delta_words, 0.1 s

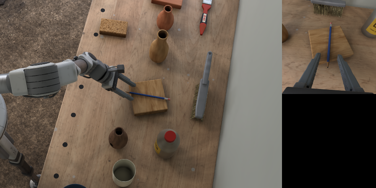R 97 1647 693, 69 72 -11, -15 0 -99, 46. Camera 1698, 8 92 38, 100 -8 0

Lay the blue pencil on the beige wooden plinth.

R left 7 up 21 away 1
